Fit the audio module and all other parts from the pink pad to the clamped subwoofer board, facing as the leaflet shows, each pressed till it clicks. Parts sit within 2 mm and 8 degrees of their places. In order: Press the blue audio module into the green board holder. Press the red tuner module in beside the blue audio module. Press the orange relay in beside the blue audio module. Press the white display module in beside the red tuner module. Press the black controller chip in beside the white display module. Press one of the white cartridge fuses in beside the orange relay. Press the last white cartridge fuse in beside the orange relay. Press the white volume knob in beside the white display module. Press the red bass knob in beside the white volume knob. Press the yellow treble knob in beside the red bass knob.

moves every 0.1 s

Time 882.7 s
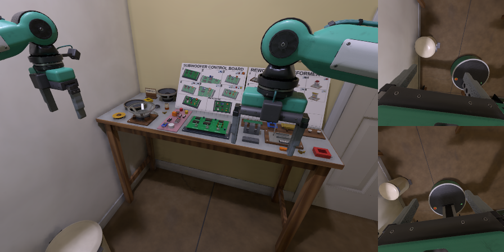C530 R539559336500600500592500462110e614519282 L408556370500600499592500462110e358523296

R501499499 L501499498
B502500500
L500499499 B508500499
B517499497
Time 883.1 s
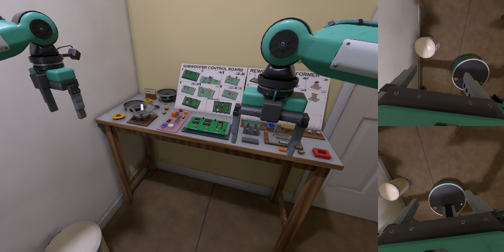C530 R540558336500600500592500462110e614519283 L408556371500600500592500462110e358523296

B526499496
R502501501 B533498495
B540498493
B547498492
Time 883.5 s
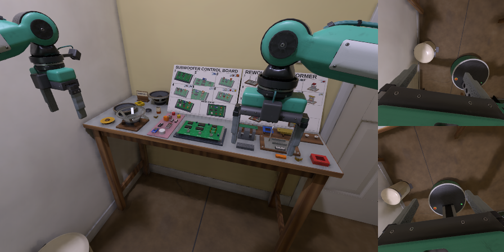C530 R540559336500600500592500462110e613519281 L408556371500600499592500462110e357523294

B552498492
B556497491
B559497490
B561497490
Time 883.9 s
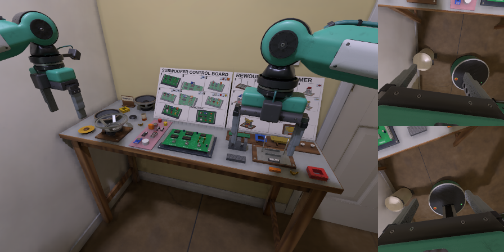C530 R539559336500600500592500462110e612519280 L408556371500600499592500462110e356523293

B562497490
B562497490
B560497491
B557498491
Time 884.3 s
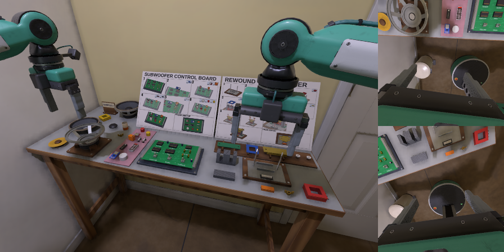C530 R539559336500600500592500462110e612518280 L408556370500600499592500462110e356523292

B553498491
B548498492
B542498494
B536498494
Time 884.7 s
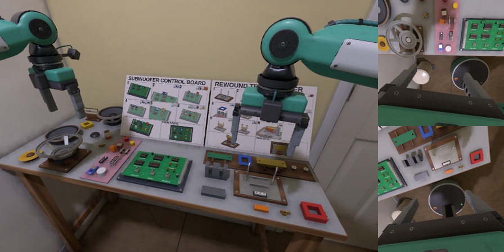C530 R539559336500600500592500462110e613518280 L408556370500600499592500462110e356523293

L500498497 B528498495
B520499497
B511500498
hold
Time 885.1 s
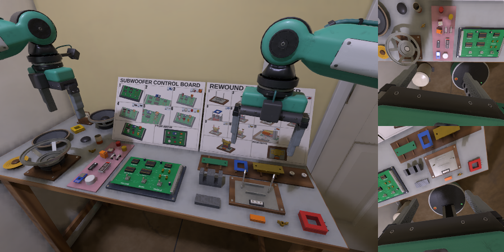C530 R539559336500600500592500462110e614518282 L408556370500600499592500462110e357523295

hold
hold
hold
hold
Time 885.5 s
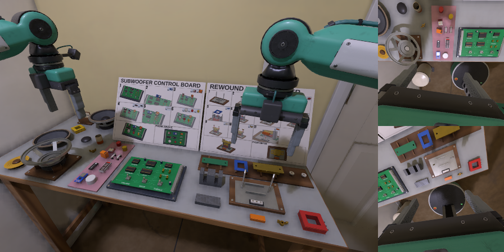C530 R539559336500600500592500462110e614519282 L408556370500600499592500462110e357523296

hold
hold
L500505497500505500460e500498498
L499514497500511500460e499500497
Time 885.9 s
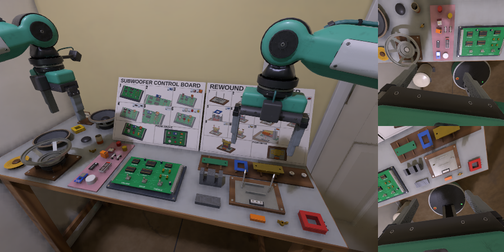C530 R539559336500600500592500462110e614519283 L408558370500600499590500457098e357523295

L498526496501520500460e493517500
L497538495501529500464e489527500
L495547494500535500500e488531498
L495549493500538501500e490524495
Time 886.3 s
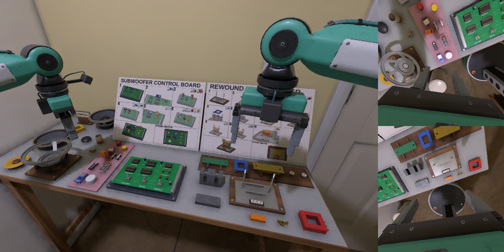C530 R539558336500600500592500462110e614518282 L407576368500600499562499421051e353533294

L495550492501538501500e492519493
L495549492501538500500e493512490
L496547492500536500500e496506493
L496542493500532501500e498502496
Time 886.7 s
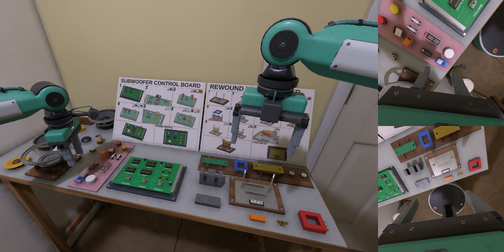C530 R539559336500600500592500462110e614519283 L405597366500600500511500401051e350539290

L497534495500526500500e499501498
L498526496500521500500
L498517497500515500500
L499511497500509500500
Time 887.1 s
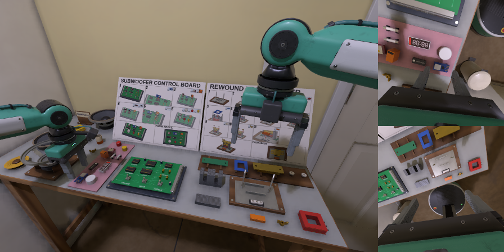C530 R539559336500600500592500462110e614519282 L404608364500600500482500402051e350539289

L500506498501505500500
L500503498501503500500
hold
hold
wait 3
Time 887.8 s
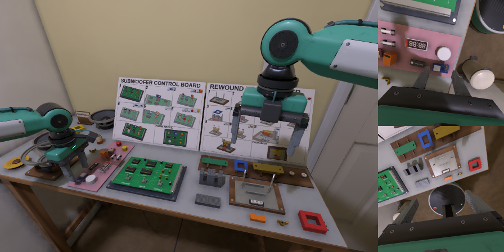C530 R539559336500600500592500462110e614519283 L404610364500600500478500402051e350538289

L501497498
hold
hold
hold
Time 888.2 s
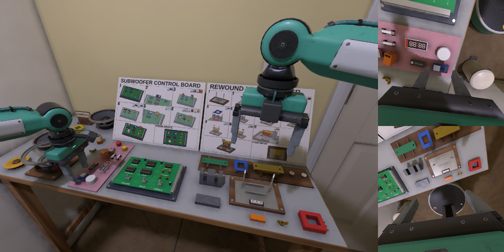C530 R539559336500600500592500462110e614519283 L404609364500600500478500402051e350538289

L502505499
L503510500
L502512500
L500510499
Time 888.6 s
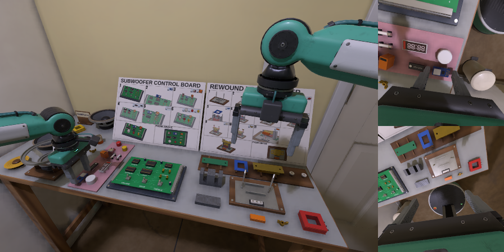C530 R539559336500600500592500462110e614519282 L404614364500600500478500402051e350540290

L500506498
L501503499
hold
hold
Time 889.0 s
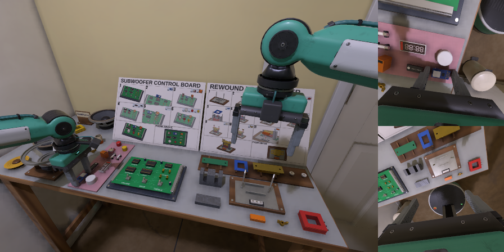C530 R539559336500600500592500462110e614519282 L405615364500600500478500402051e350540290

hold
L500498499500500500460
L500498499500500500460
L501499499500501500460
L501499499500501500490
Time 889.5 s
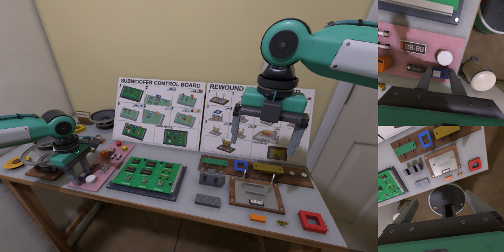C530 R539559336500600500592500462110e614519283 L405615364501600500478500403041e350540291

L500494498500500501490
L500485498500499500490
L504472499500502500500
L509461500500507500500
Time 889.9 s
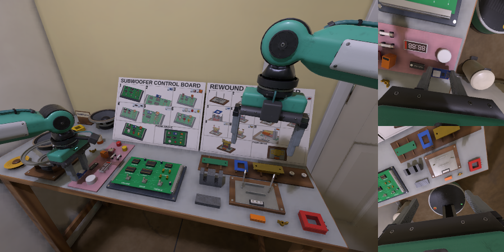C530 R539559336500600500592500462110e614519283 L405609364500600500477500403041e350540290

L517465503500513500500
L525481505500519500500
L529495506500522500500
L529500506500523500500
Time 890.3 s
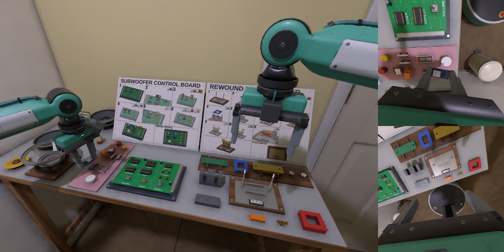C530 R539559336500600500592500462110e614519283 L415600367500600500453500412041e351555299

L532500506500525500500e524578543
L537499507500528501500e533565545
L541499508500531501500e537544544
L546500509500535500500e536521541
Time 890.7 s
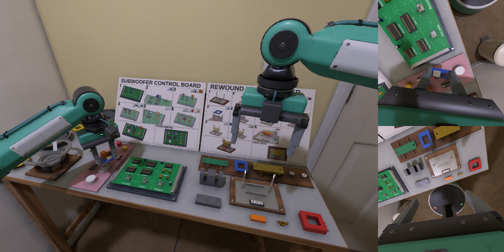C530 R539559336500600500592500462110e614519282 L430600370500600500421500439041e363582317

L553499511500541500500e536506541
L555499512500543500500e536499539
L552499511501540499500e533492533
L542504509501532499500e523488523
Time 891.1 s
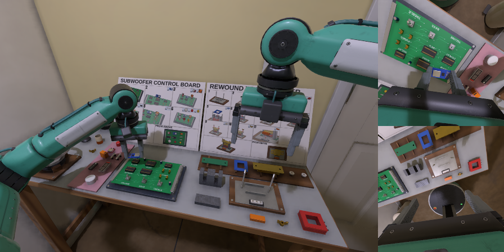C530 R539559336500600500592500462110e614518282 L453600375499600499400499497041e378581334

L530512506500523499500e513486514
L518517503500514499500e505491506
L508517501500506499500e498494500
L502513499500502499500e496495498
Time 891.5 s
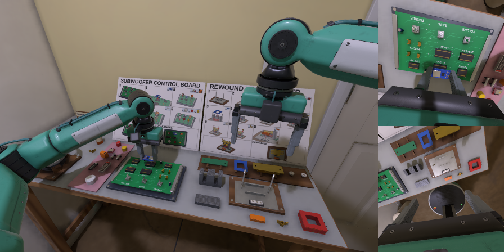C530 R539559336500600500592500462110e614518282 L462606378500600499402500521041e382577338

L500507499
L500503499
hold
hold
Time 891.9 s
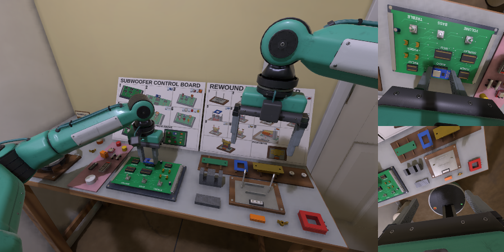C530 R539559336500600500592500462110e614518282 L462608378500600499402500522041e381576337

hold
L502498498
L503498498
hold
L501501499
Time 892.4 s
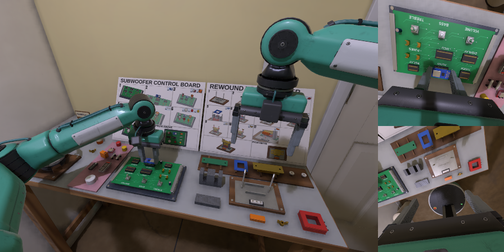C530 R539559336500600500592500462110e614518282 L462608377500600499402500522041e381576337

L500505499
L500508499
L500509499
L500511499
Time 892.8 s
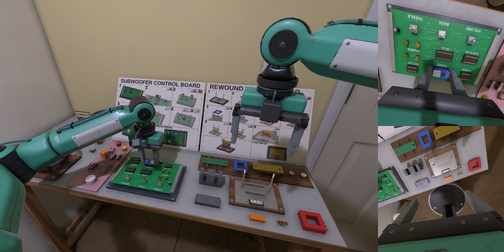C530 R539558336500600500592500462110e614519283 L462610378501600500402500522041e381577338

L500511499
L500509499
L500503499
L500497499
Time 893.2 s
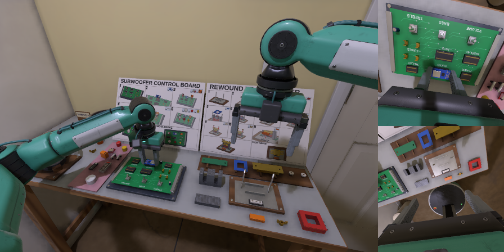C530 R539559336500600500592500462110e614519283 L462610378500600500402500522041e381577338

L500496499
hold
hold
hold
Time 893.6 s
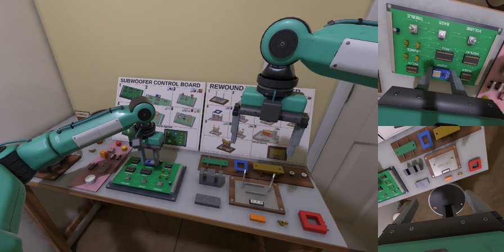C530 R539558336500600500592500462110e614518282 L463610377500600499402501522041e381577337

L500495499501500500510
L500495499501500500506
hold
L501499498
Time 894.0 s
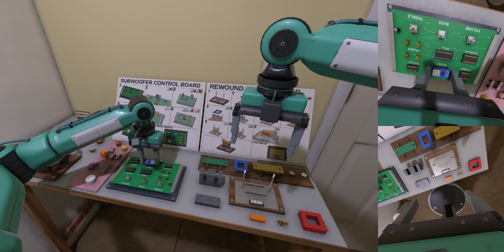C530 R539558336500600500592500462110e614518282 L462609378501600500402501522047e381577337

L501499499
L500491499
L498481499500496500500
L491479503500481500500e497485500
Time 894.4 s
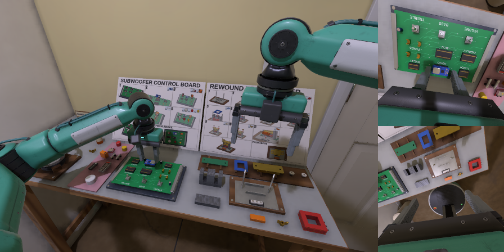C530 R539559336500600500592500462110e614518282 L462605378500600500402500520047e381576337

L483482508500465500500e492483496
L478489511500456500500e490491493
L476496512499452500500e491495493
L475499513499450500500
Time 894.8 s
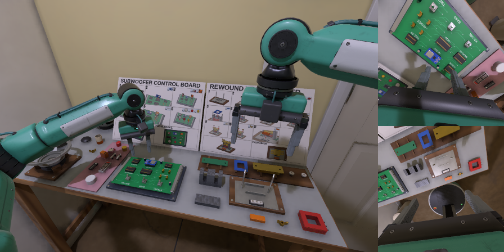C530 R539558336500600500592500462110e614518282 L453601383500600500409500459047e377570335

L475498513500449500500
L475498512500449501500
L475499512500450501500
L475500512500450500500
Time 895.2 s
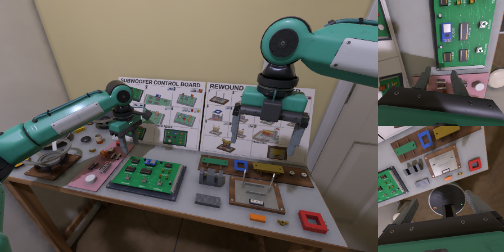C530 R539558336500600500592500462110e614518282 L442600389500600500463500407047e373570331

L475499512500450500500
L475498512500449500500
L475498512500449501500e495497495
L475499512500450501500e496496496
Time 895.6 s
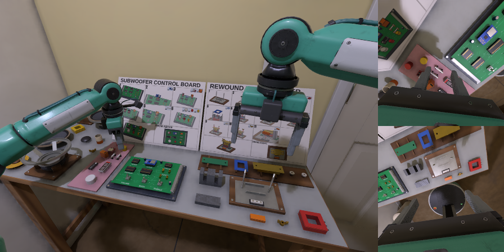C530 R539558336500600500592500462110e614518282 L431601395500600500539500408047e370569328

L475499513500450500500
L476499512500451500500
L477499511500453500500
L480504509500460500500
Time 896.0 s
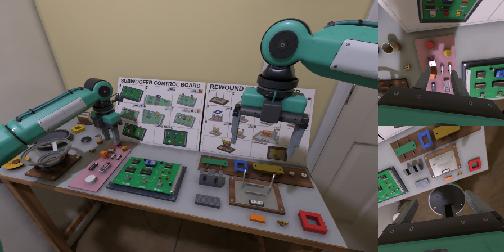C530 R539559336500600500592500462110e614519282 L420601400500600500591499458047e368569326

L485509507500470501500
L492512504501483501500
L497513501501493500500
L499509499
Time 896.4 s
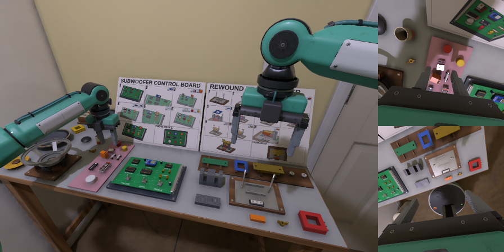C530 R539559336500600500592500462110e614519282 L416607403500600500599500487047e367570325

L500504499500499500500
hold
L501500499
hold
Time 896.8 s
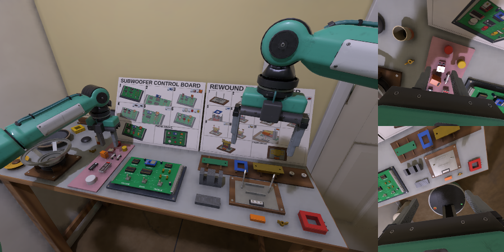C530 R539559336500600500592500462110e614519282 L416608403500600500599500488047e367570325

hold
L500505499500501500482
L501511500
L501513500
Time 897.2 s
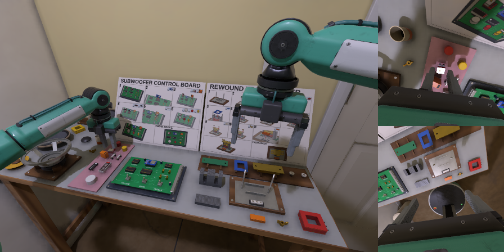C530 R539559336500600500592500462110e614519282 L416611403500600500599500488029e367571325

L501510500
L500506499
L500503499
L500501499
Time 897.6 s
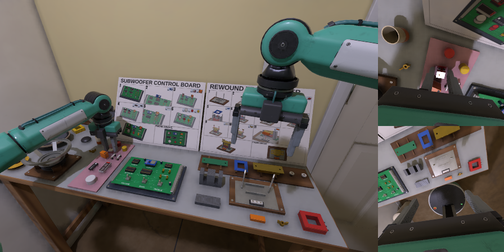C530 R539559336500600500592500462110e614519282 L416615403500600500599500488029e367572324

hold
hold
hold
L501498498501500500471
hold
